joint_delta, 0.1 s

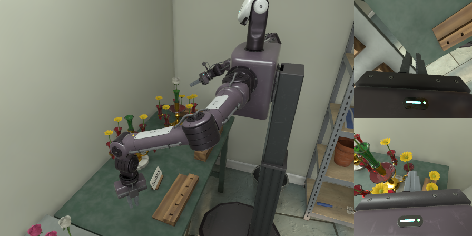R joints 84 104 -118 109 0 11 -107, 487 -430 286, 81 31 -50, 35 -94 0, 0. L joints 83 86 -105 87 -68 1 -130, 375 541 191, 0 0 -100, -66 -75 0, 12. Torso joints 851. Base. Camera -72 1105 984, 35 -79 -51, -92 -39 -3

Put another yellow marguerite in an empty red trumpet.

R466443439408599551509524 B500500500
